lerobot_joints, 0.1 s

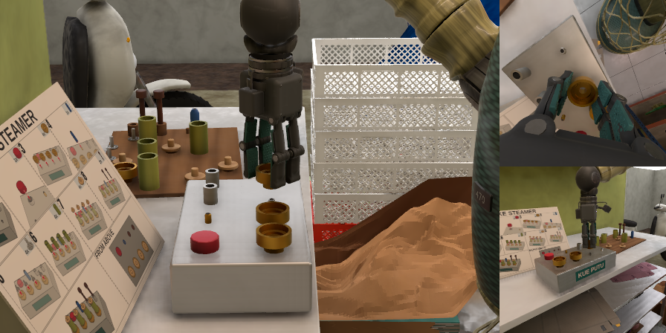R joints 138 31 60 125 -56 -69 -136, 524 -29 140, 0 0 -100, -54 84 0, 45. Torso joints 467. Camera 732 1112 581, -14 -92 -35, -99 16 -2
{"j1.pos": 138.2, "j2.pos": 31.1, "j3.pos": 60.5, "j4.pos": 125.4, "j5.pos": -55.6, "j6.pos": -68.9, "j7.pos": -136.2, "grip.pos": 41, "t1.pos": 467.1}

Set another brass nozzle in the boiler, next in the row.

{"j1.pos": 138.0, "j2.pos": 31.0, "j3.pos": 60.3, "j4.pos": 125.5, "j5.pos": -55.8, "j6.pos": -68.7, "j7.pos": -136.1, "grip.pos": 34, "t1.pos": 467.1}
